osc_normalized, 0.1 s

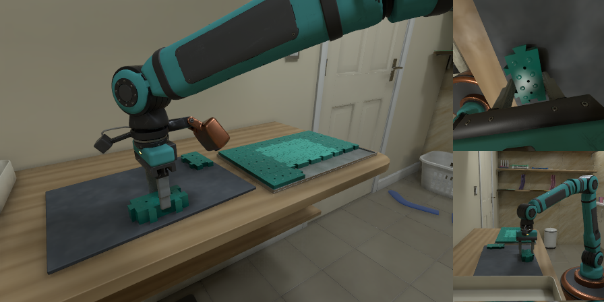R 636 376 41, 0 0 -100, 100 1 0, 55. Camera 177 508 316, 77 -52 -36, -57 -82 -2

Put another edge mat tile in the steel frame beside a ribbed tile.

[-0.002, -0.001, 0.015, -0.001, -0.004, 0.007, 0.15]
